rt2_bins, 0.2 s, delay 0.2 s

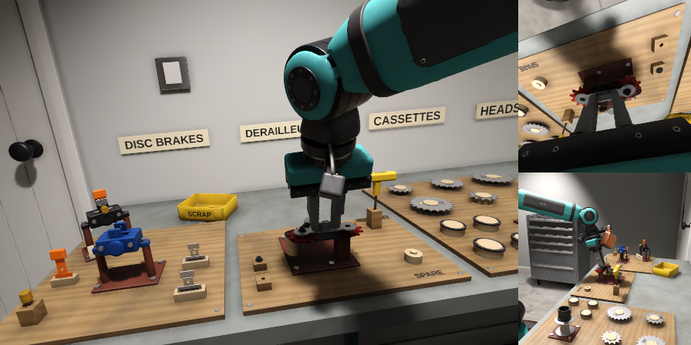R 519 34 911, 29 -15 -94, 32 95 -5, 23. Camera 175 264 1108, 91 -33 -26, -36 -93 -8

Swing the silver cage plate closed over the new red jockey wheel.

0 129 127 128 128 128 134 255
